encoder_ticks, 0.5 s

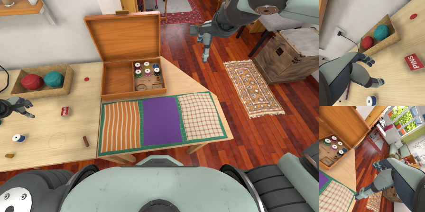R joints 151 31 58 112 65 -12 -12, 489 -144 1067, 0 0 -100, 100 0 0, 81, tips 13 -10 103, 18 89 104, 3 90 105, -11 90 102. L joints 92 106 93 111 66 24 -52, 360 561 858, 0 -1 -100, -78 -62 0, 49, tips 12 -8 105, 20 -70 105, 6 -71 105, -8 -34 55. Torso joints 649. Base. Head 0 62. Camera 117 2 1363, 47 0 -88, 0 -100 0
3764,2396,2710,3318,2786,1911,1912,81,13,-10,103,18,89,104,3,90,105,-11,90,102,3099,3251,3101,3314,2804,2316,1460,49,12,-8,105,20,-70,105,6,-71,105,-8,-34,55,649,0,0,2048,2047,2754

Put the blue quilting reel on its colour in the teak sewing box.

3762,2396,2710,3318,2786,1912,1912,81,13,-10,103,18,89,104,3,90,105,-11,90,102,3085,3388,3087,3259,2757,2299,1405,50,12,-8,105,20,-70,105,6,-71,105,-8,-34,56,650,0,0,2048,2047,2754
